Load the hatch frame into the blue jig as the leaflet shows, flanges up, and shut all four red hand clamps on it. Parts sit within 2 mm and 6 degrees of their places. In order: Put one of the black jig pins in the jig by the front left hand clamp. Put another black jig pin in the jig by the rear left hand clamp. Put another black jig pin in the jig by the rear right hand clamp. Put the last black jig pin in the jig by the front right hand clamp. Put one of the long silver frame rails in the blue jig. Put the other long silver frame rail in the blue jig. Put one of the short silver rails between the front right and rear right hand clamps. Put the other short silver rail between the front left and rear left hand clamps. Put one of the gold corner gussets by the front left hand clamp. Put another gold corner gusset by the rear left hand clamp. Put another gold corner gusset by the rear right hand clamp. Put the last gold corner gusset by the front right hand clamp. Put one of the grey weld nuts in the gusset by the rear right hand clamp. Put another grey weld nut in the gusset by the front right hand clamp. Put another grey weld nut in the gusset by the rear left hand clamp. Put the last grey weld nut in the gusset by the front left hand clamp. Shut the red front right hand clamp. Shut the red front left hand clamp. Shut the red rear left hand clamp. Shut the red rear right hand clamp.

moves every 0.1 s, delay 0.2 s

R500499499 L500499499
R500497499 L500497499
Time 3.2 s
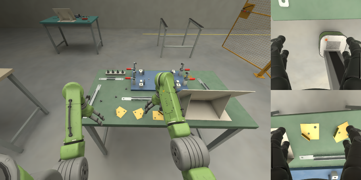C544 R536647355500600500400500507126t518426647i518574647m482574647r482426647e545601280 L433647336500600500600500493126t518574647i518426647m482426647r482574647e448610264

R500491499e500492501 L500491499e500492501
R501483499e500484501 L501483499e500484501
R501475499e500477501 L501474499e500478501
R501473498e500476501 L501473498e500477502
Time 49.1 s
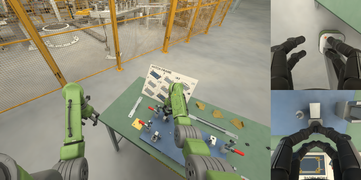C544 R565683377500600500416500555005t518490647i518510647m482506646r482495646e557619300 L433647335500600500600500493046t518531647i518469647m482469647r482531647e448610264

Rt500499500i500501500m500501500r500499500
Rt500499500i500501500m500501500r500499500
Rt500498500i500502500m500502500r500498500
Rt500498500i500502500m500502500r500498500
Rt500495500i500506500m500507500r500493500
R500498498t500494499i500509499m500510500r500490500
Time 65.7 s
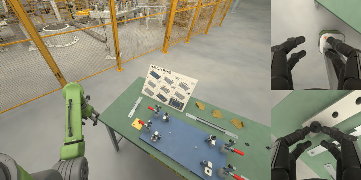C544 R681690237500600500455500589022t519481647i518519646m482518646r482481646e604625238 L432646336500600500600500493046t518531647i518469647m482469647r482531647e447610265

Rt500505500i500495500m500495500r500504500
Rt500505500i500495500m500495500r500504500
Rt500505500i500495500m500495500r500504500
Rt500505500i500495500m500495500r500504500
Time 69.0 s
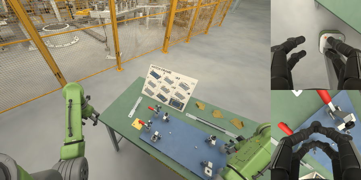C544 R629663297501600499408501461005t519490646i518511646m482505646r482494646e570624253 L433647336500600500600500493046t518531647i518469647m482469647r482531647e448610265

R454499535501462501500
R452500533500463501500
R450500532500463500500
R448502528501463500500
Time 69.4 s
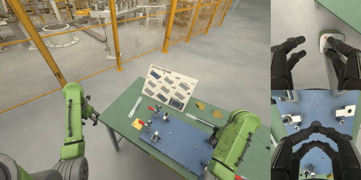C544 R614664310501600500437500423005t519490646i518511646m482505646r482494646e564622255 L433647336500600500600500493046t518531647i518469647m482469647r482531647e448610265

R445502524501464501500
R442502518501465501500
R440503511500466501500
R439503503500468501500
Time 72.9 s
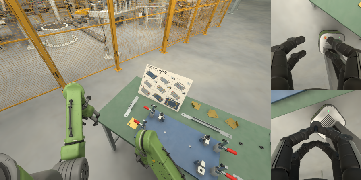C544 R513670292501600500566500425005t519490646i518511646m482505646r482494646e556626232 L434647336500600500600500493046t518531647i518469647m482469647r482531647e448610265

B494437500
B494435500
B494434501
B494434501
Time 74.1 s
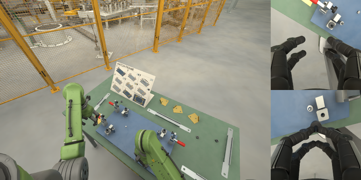C544 R511670292500600500566500425005t519490646i518511646m482505646r482494646e554626232 L432647336500600500600500493046t518531647i518469647m482469647r482531647e446610265

B499492500
hold
hold
hold
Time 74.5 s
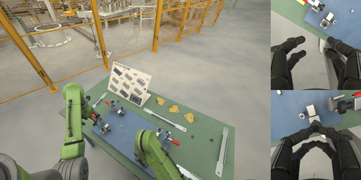C544 R510670292500600500566500425005t519490646i518511646m482505646r482494646e554626232 L432647336500600500600500493046t518531647i518469647m482469647r482531647e446610265

hold
hold
hold
hold
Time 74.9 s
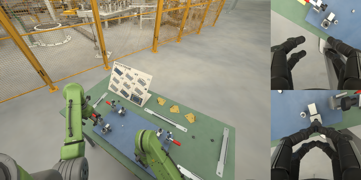C544 R512670292500600500566500425005t519490646i518511646m482505646r482494646e557626232 L433647336500600500600500493046t518531647i518469647m482469647r482531647e449610265

hold
hold
R501492499
R503484499
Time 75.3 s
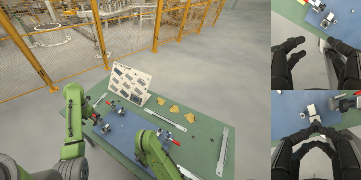C544 R511670292500600500566500425005t519490646i518511646m482505646r482494646e555626232 L433647336500600500600500493046t518531647i518469647m482469647r482531647e447610265

R502474500
R499469501
R490474503
R482486504
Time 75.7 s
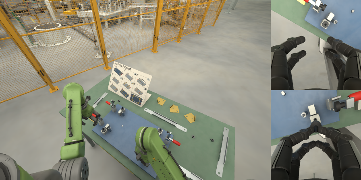C544 R512662292500600500566500425005t519490646i518511646m482505646r482494646e556623232 L433647336500600500600500493046t518531647i518469647m482469647r482531647e448610265

R480502504
R484516503
R498526499
R511530496
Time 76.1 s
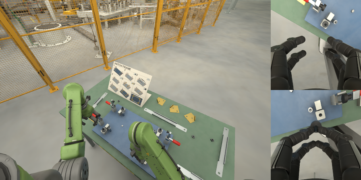C544 R505659294501600500566500425005t519490646i518511646m482505646r482494646e552619237 L433647336500600500600500493046t518531647i518469647m482469647r482531647e448610265

R517528494
R516524494
R512518496
R506513498
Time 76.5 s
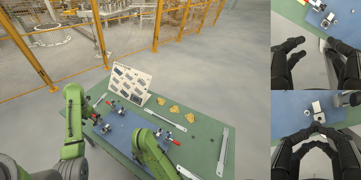C544 R508669293500600500566500425005t519490646i518511646m482505646r482494646e554626235 L433647336500600500600500493046t518531647i518469647m482469647r482531647e448610265

hold
R500502500
hold
hold
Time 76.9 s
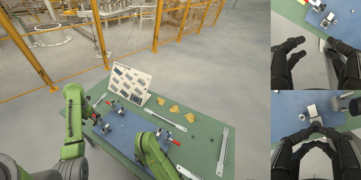C544 R511675293500600500566500425005t519490646i518511646m482505646r482494646e556629232 L433647336500600500600500493046t518531647i518469647m482469647r482531647e448610265

hold
R501501497
R501503496
R500505497
R500504498
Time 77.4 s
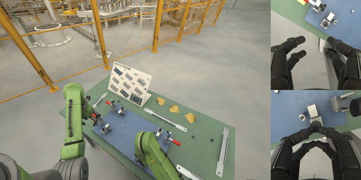C544 R511676293500600500566500425005t519490646i518511646m482505646r482494646e556629232 L433647336500600500600500493046t518531647i518469647m482469647r482531647e448610265

R500504499
R501505499
R501505499
R500505499
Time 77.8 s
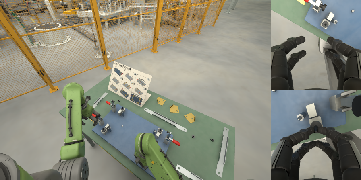C544 R511678292500600500566500425005t519490646i518511646m482505646r482494646e556630231 L433647336500600500600500493046t518531647i518469647m482469647r482531647e448610265

R500505499
R500505499
R500505499
R500505498
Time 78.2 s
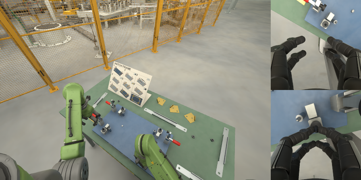C544 R511680292500600500566500425005t519490646i518511646m482505646r482494646e556631231 L433647336500600500600500493046t518531647i518469647m482469647r482531647e448610265

R500505498
R500504498
hold
hold
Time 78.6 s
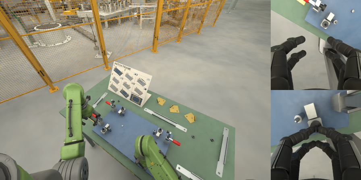C544 R511683292500600500566500425005t519490646i518511646m482505646r482494646e557632231 L433647336500600500600500493046t518531647i518469647m482469647r482531647e448610265

R501502499t500508497i500489496m500489495r500510496
R501503499t500503499i500496499m500496499r500504499
Rt500499500i500501500m500501500r500499500
Rt500499500i500501500m500501500
Rt500498500i500502500m500502500r500499500
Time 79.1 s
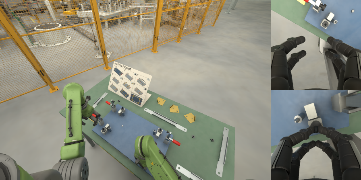C544 R511683292500600501566500425006t519490646i518512646m482505647r482493646e557632231 L433647336500600500600500493046t518531647i518469647m482469647r482531647e448610265

Rt500498500i500502500m500502500r500498500
Rt500495500i500505500m500506500r500494500
R500498499t500490500i500510500m500514500r500487500
R500491499t500485500i500515500m500519500r500483500
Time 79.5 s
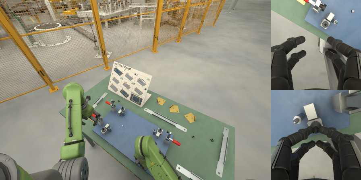C544 R511684292500600500566500425011t519487646i518514646m482508647r482491646e557632231 L433647336500600500600500493046t518531647i518469647m482469647r482531647e448610265

R499482500500501500500t500486500i500515500m500518500r500483500
R498473508500506500500i500509500
R498468518500513500500i500503500
R504469533500521500500
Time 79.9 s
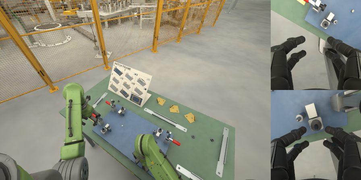C544 R511679292500600500565500424043t519471647i518530646m482527647r482473646e556631231 L433647336500600500600500493046t518531647i518469647m482469647r482531647e448610265

R513476543500527500500m500501500
R522486550500532500500
R528496552500536500500
R533503552500539499500
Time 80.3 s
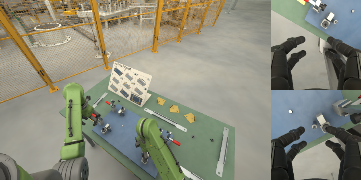C544 R514668307500600500538500408046t519469647i518531646m482531647r482469646e550627240 L433647336500600500600500493046t518531647i518469647m482469647r482531647e448610265

R535505551501539499500
R536506551501538499500
R538507551501536500500
R539508551501532500500
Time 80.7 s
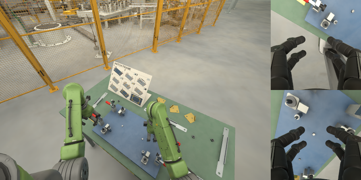C544 R525669326500600499492499400046t519469647i518531646m482531647r482469646e546627255 L433647336500600500600500493046t518531647i518469647m482469647r482531647e448610264

R540510551501526499500
R541514551501515499500
R541518550
R537522545502501500500
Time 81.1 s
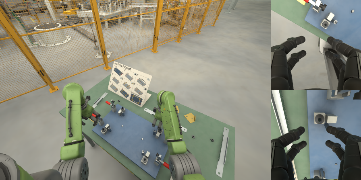C544 R543673350500600498446498416046t519469647i518531646m482531647r482469646e548628273 L433647336500600500600500493046t518531647i518469647m482469647r482531647e448610264

R531525538
R523527527
R515526518
R507522509
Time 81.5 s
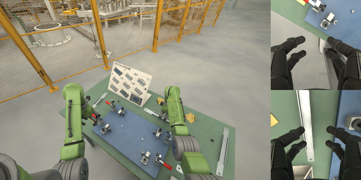C544 R557682367499600498444498417046t519469647i518531646m482531647r482469646e553624290 L433647335500600500600500493046t518531647i518469647m482469647r482531647e448610264

R502515503
R500508500
R499503499
hold
